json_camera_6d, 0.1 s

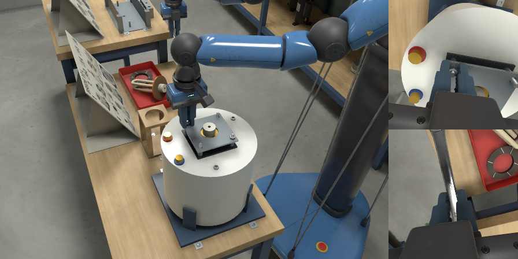R -79 -387 1503, -1 72 69, -97 17 -18, 13. L -20 -23 1014, -1 72 70, 92 -26 29, 12. Base. Camera 1691, 1 -72 -69
{"right": {"position": [-0.079, -0.387, 1.503], "rotation": [0.247, 0.674, -0.696, -0.969, 0.168, -0.181], "gripper": 0.013}, "left": {"position": [-0.020, -0.023, 1.014], "rotation": [-0.391, -0.644, 0.658, 0.920, -0.264, 0.289], "gripper": 0.012}, "base": [0.000, 0.000, 0.000]}

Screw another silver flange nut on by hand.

{"right": {"position": [-0.079, -0.387, 1.502], "rotation": [0.247, 0.674, -0.696, -0.969, 0.167, -0.181], "gripper": 0.000}, "left": {"position": [-0.019, -0.021, 1.013], "rotation": [0.096, -0.692, 0.716, 0.995, 0.073, -0.062], "gripper": 0.000}, "base": [0.000, 0.000, 0.000]}
